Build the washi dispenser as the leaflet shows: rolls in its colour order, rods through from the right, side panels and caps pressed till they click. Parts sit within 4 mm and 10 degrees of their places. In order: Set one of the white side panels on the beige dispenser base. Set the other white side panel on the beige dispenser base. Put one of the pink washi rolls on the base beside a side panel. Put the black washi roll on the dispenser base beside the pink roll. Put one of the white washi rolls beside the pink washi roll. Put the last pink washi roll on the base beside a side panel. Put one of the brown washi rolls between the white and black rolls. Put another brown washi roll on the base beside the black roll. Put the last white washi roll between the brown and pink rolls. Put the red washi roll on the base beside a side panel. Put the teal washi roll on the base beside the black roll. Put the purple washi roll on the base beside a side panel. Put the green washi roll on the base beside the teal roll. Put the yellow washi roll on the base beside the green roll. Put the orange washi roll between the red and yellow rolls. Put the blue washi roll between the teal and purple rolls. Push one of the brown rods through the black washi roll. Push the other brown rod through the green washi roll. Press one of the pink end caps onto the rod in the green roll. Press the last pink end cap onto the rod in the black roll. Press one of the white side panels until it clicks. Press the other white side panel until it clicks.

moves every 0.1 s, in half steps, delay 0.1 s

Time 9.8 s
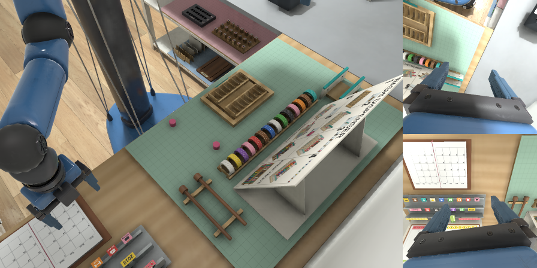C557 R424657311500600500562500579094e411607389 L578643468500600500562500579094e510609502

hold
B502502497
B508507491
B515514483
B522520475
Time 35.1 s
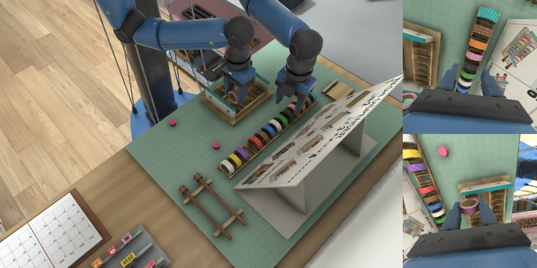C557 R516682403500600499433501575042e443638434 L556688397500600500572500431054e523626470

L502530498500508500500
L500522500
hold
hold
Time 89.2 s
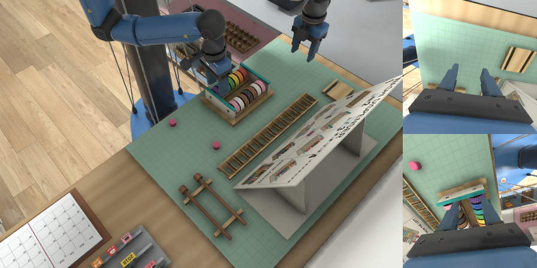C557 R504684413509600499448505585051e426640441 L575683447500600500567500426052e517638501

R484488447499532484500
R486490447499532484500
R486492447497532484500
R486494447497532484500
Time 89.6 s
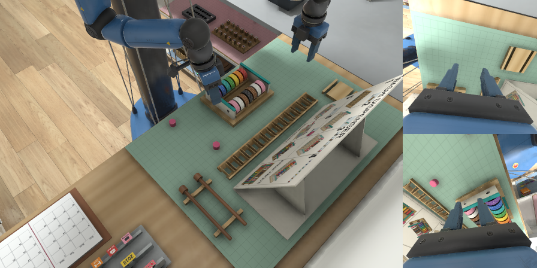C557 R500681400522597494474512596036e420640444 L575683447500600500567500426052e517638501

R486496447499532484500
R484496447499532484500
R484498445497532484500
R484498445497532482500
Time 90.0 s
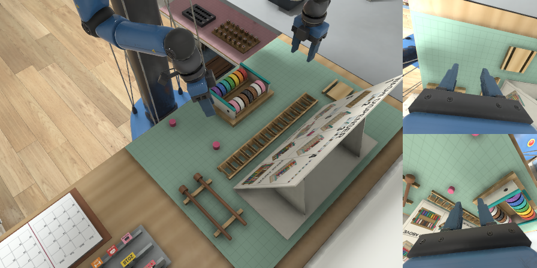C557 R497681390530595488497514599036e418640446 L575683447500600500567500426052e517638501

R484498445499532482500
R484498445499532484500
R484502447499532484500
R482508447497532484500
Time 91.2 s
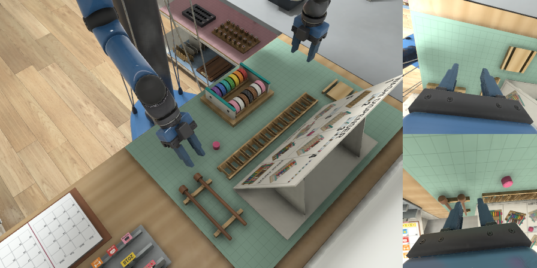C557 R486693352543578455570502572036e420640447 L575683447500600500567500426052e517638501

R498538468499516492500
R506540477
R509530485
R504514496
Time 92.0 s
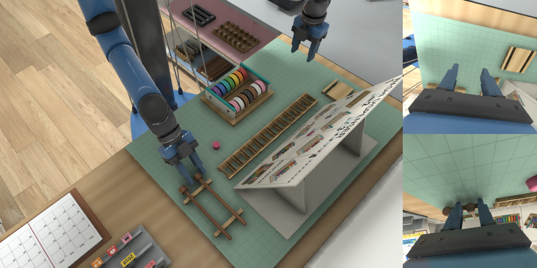C557 R486701346543577452574500567036e423640443 L575683447500600500567500426052e517638501

R500500500500502500464 L483500489496490504460
L466500481493478509460
R500500500500500500500 L454500475491472513460
L450500474491468515460
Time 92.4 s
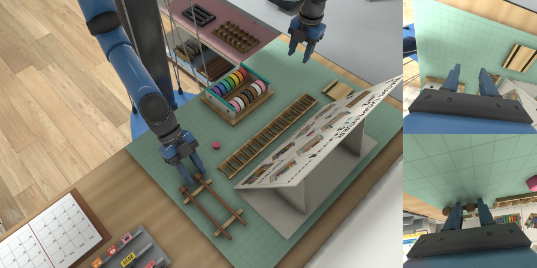C557 R486701346542577452575500566036e423640443 L570683444496600496574500433037e517639501

L448500472491466515470
L450498472489468513500
L450498472489468513500
R498496502 L450500470489466515500
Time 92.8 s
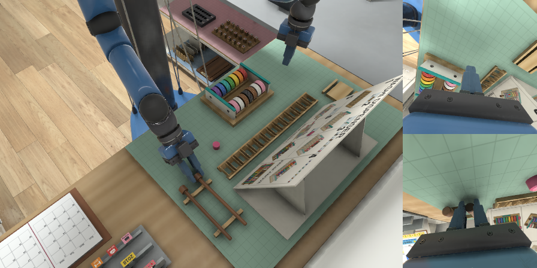C557 R486701346542577452575500566021e423640443 L557683437487598485590505456000e512639504

R492476507500498500500 L450500470489466515500
R485454515500494500500 L450498472489468515500
R470448532500484500500 L450498472489468515500
R459450545500476500500 L452498472489468515500
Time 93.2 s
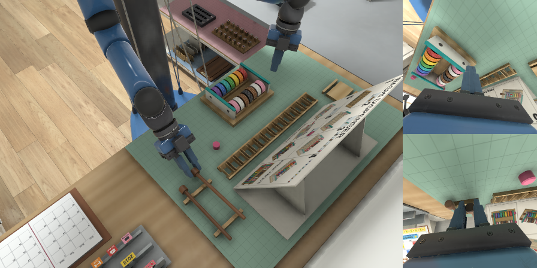C557 R484695349544577454572500569021e421640445 L548683431482595475597512477000e509640507

R456456550500470500500 L452498472489466513500
R459464545500466500500 L452498472489466513500
R469476535500466500500 L452498472489468515500
R478486526500464500500 L452498472489468515500
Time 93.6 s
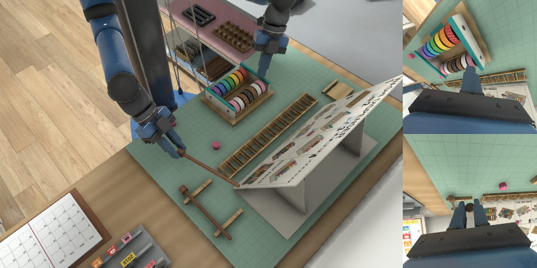C557 R475685359553577465555500584021e419639455 L537683424481591463598521501000e505640511

R485494519500464500500 L454498469489468515500
R489498515500464500500 L454498469489468513500
R489500515502464500500 L454498471489466513500
R487500515502466500500 L454498471489466515500
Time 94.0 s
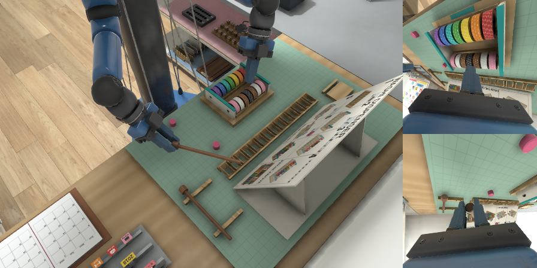C557 R471684363561577481530501595021e421640454 L526683418482586451592532523000e502640517

R487500515500466500500 L454498471489468515500
R489500513500464500500 L454498471489468513500
R493502511500464500500 L454498473489466513500
R495506508500466500500 L454498473489468515500
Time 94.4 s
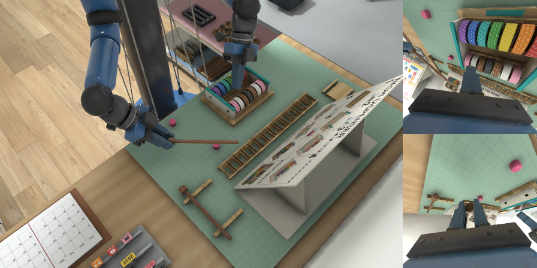C557 R469685366564577500500501600021e423640446 L515682411489579440578545544000e501640523

R496510506502466500500 L458496473489470515500
R500512502500464500500 L464500477491472513500
R504516496500464500500 L475512486495482508500
R506518494500466502500 L487520493496492504500
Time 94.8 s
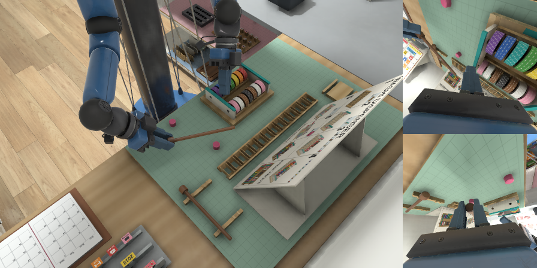C557 R468687367563577515476501597021e423640439 L508682406494574433565554554000e502640524

R508520493500466502500 L496514498498496502500
R508520493500464500500 L500504500500498500500
R508520493500464500500
R505520492500466500500
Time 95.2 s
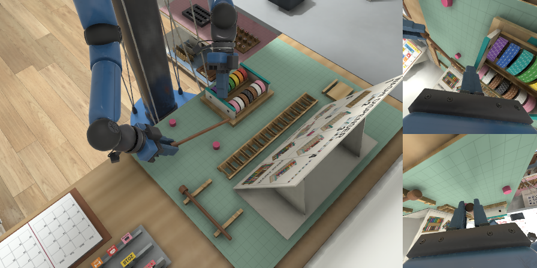C557 R470692365556577531451500587021e425639427 L507685405496574433562555556000e503640524

R508518493500472500500
R508514499500480500500
R515510509498488500500
R521506516498494500500
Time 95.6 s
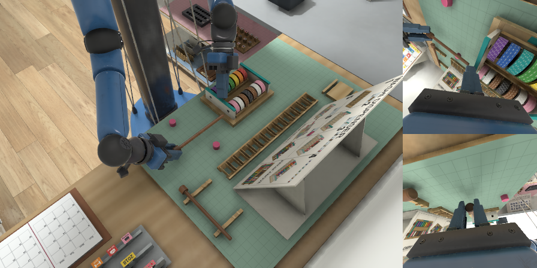C557 R472695365549577542435500576021e428637418 L507685405495574433562555556000e503640524

R517502515
R509500507
hold
R500500500
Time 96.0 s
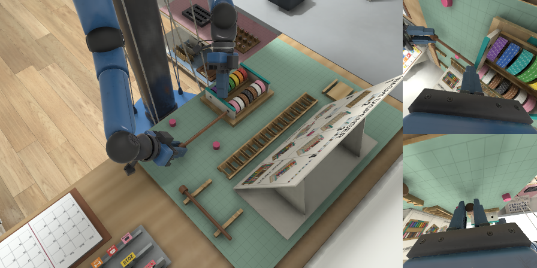C557 R475696367548577542434500575021e429637419 L507685405495574433562555556000e503640524

hold
hold
R502500502 L498504500
R502502502502500500500 L498510500
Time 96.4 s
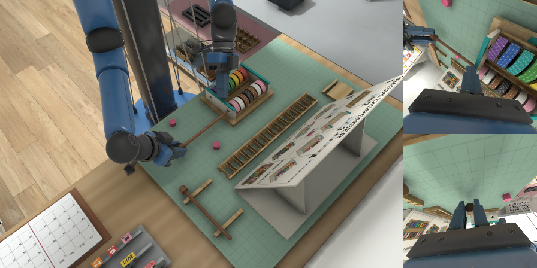C557 R475696367548577542434500575021e429637419 L507685405495574433562555556000e503640524

R504500504 L500510500
R504498504 L500506500
R506500506
R509500507
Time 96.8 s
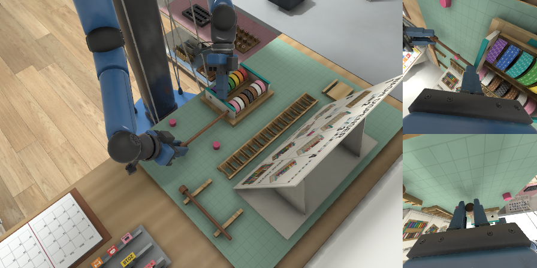C557 R476696368548577543434500575021e429637419 L506686405495574433562555556000e503640524

R513500511
R515500513
R509500507
R502500502
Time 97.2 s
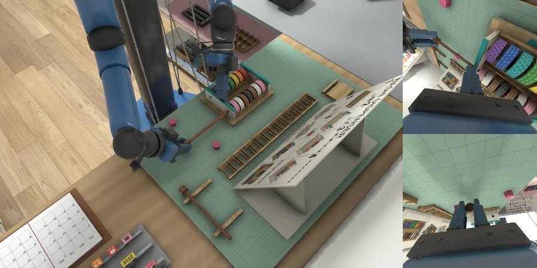C557 R479696371548577543434500575021e429638421 L506686405495574433562555556000e503640524

hold
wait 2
R504500504
R524500520
R545500539
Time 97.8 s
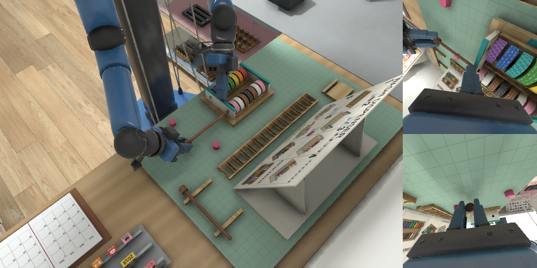C557 R480696371548577543434500575021e429638422 L506686405495574433562555556000e503640524

R556500550
R560498554
R562498555
R562500553 L500502500
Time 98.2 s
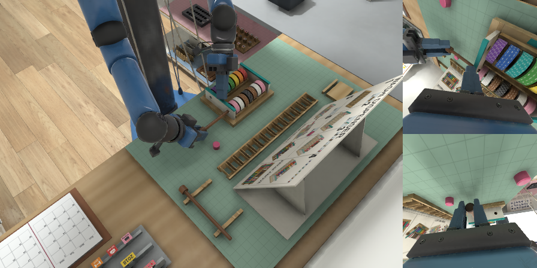C557 R492696383548577543434500575021e430639428 L506686405495574433562555556000e503640524

R558500552502500498500 L504488502
R552498544 L511474509
R530500528 L526478526
L545490541
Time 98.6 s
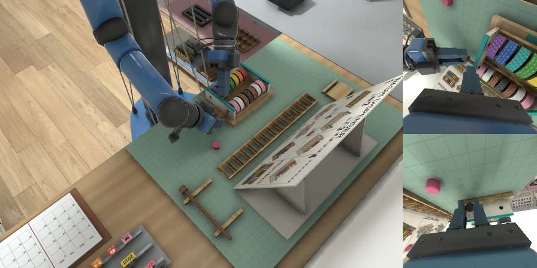C557 R504696393548576543434500575021e430640432 L508683407495574433562555556000e502640525

L562496555
L573498565
L580500570
L577500568
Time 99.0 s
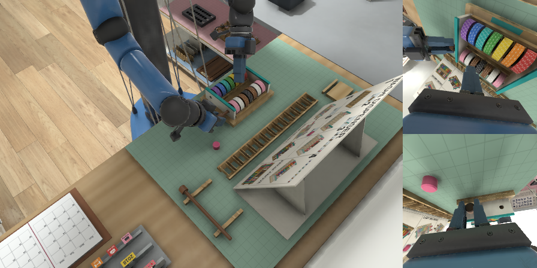C557 R504696393549576543434500575021e430640433 L522682420495574433562555556000e497638533

L564504555
L547508541
L528520524
L513528511
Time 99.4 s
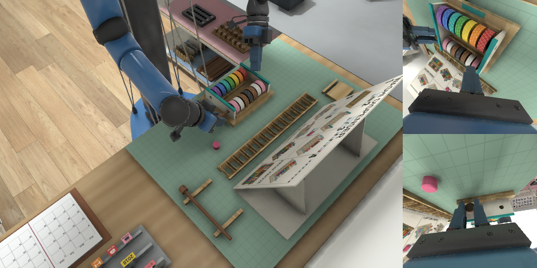C557 R504696393549576543434500575021e430640433 L535683431495574432562555555000e489637533

R504498504 L504520502
R508498505
R509500507
R509500507
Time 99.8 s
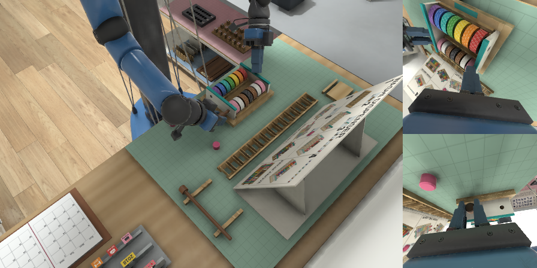C557 R505696394549576543434500575021e430640433 L536686431495574432563555555000e488637533

R511500509
R513500509
R513500511
R513498511
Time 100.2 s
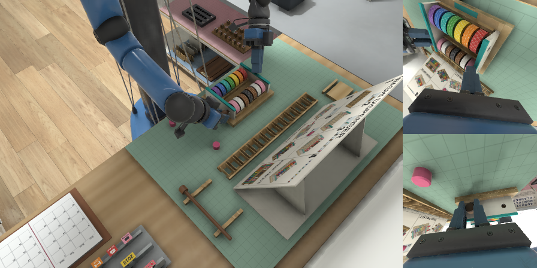C557 R507696396549576543434500575021e430640433 L536686431495574432562555555000e488637533

hold
hold
R502500500
hold
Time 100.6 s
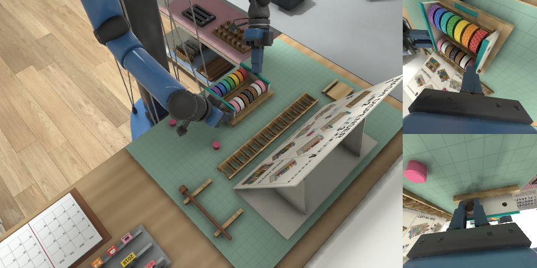C557 R509696398548576543434500575021e430640433 L536686431495574432562555555000e488637533

hold
hold
R500500498
R502500498
hold
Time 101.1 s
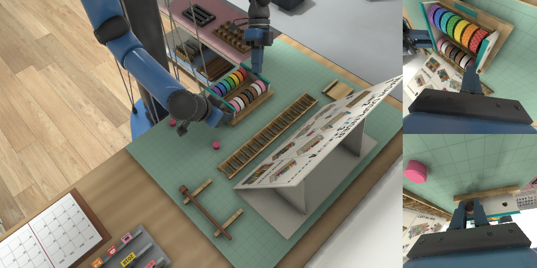C557 R509696397549576543434500575021e430640433 L536686431495574432562555555000e488637533

hold
hold
R500500500500500500515
hold
hold
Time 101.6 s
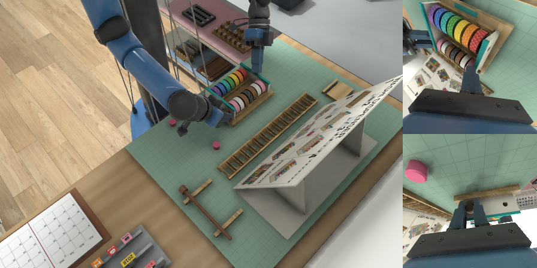C557 R509696397549576543434500575021e430640433 L536686431495574432562555555000e488637533

hold
hold
hold
R493492492
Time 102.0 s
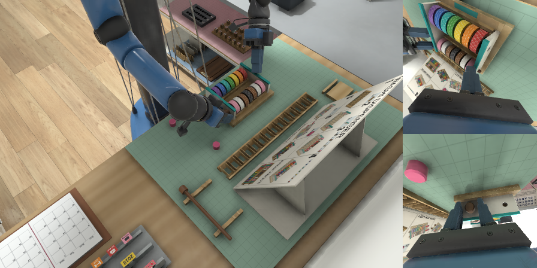C557 R509696397549576543434500575036e430640433 L536686431495574432562555555000e488637533

R480480479
R476480472500508500500
R480490469500518500500
R481498465500526500500
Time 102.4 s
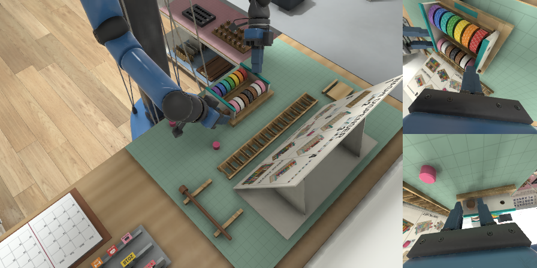C557 R506693394550576542436500577036e430640433 L536686431495574432562555555000e488637533

R481502459500534500500
R479502456500536502500
R478502454500536502500
R478502454500538500500
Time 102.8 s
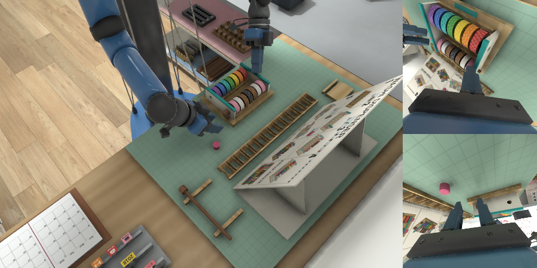C557 R501693385558576529455499590036e427640436 L536686431495574432562555555000e488637533

R479502456500538500500
R478502454498538500500
R476502454498538500500
R474502454500538500500
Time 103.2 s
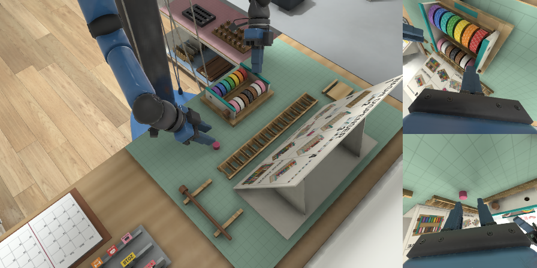C557 R496693375564576511483500598036e424640440 L536686431495574432562555555000e488637533

R474500454500536502500
R477502456500536502500
R476502454500538500500
R474502454498538500500
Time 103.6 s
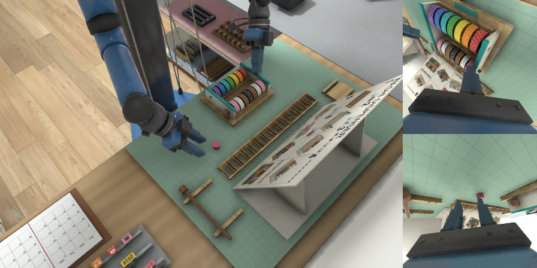C557 R490694365564576493511499599036e423640442 L536686431495574432562555555000e488637533

R474502454498538500500
R472502454500538500500
R472502454500538502500
R473502456500536502500
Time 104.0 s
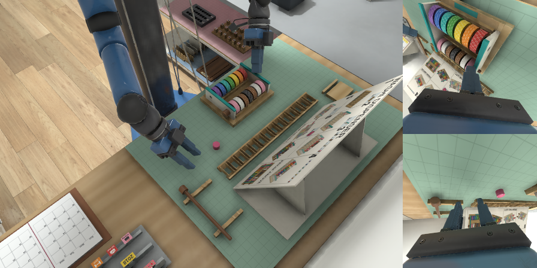C557 R484694355560576475539499592036e422640444 L536686431495574432562555555000e488637533

R473500456500536500500
R473500456500538500500
R473502456498536500500
R479506463498528502500
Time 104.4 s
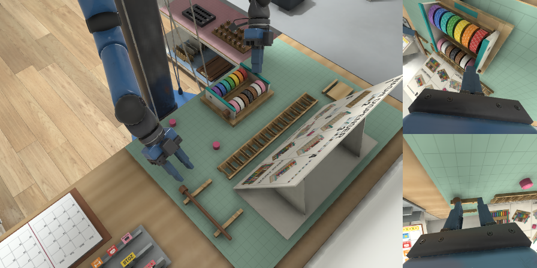C557 R478694345550577460563499577036e423640443 L536686431495574432562555555000e488637533

R488512475500518502500
R501522482500510500500
R509534485
R509530489
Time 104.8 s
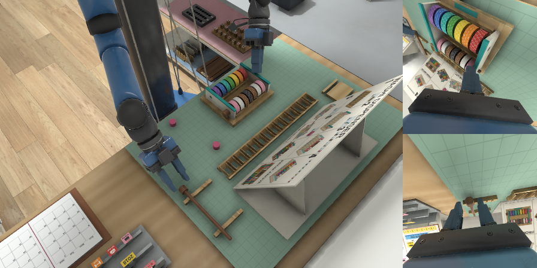C557 R475697339543577452574500567036e424640441 L536686431495574432562555555000e488637533

hold
hold
R500500500
hold
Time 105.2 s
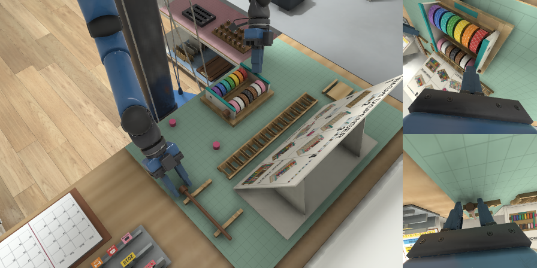C557 R476701337543577452575500567036e424640439 L536686431495574432562555555000e488637533

R500500500500500500464 L500496498
L496482494
L483474485
R500500500 L466482473
L451492458
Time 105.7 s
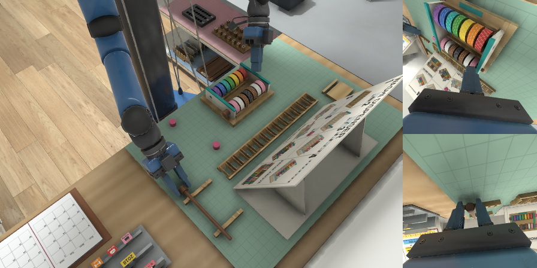C557 R477701337543577452575500567022e424640439 L534683430495574433562555556000e489637533

L437496443
L429498435
L425498434
R498490502 L429498439
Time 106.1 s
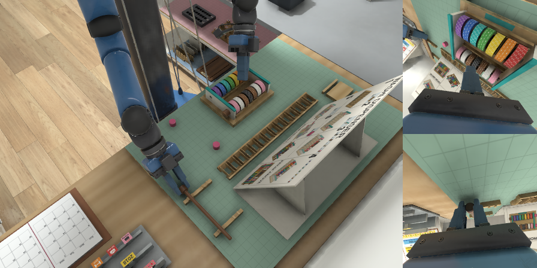C557 R476701337543577452575500567021e424640439 L521682418496574433563554556000e497638533

R495472510500498500500 L438498447
R488468523500492500500 L453506459
R483478537500484500500 L472516478
R478490550500476500500 L489516493
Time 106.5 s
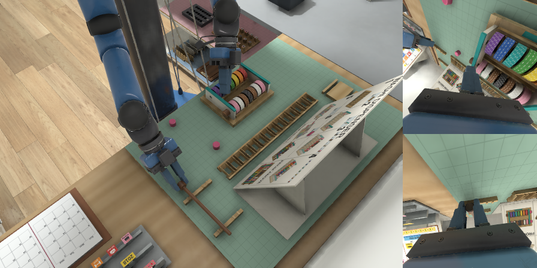C557 R475697339544577453573500569021e423640442 L508683406496574433562554556000e502640525

R476496558500468500500 L498508498
R477500560500466500500
R478500552500464500500
R481500546500464500500
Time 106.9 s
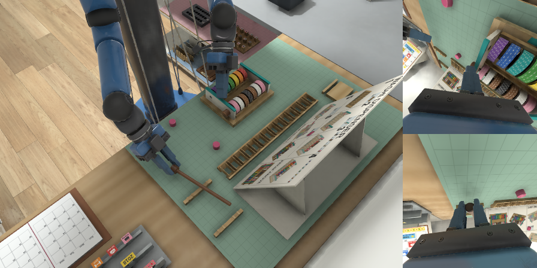C557 R470695352553577464556500583021e421640450 L506685405495574433562555556000e503640524

R485500539500464500500
R487500535502464500500
R487498535502464500500
R487498535500464500500
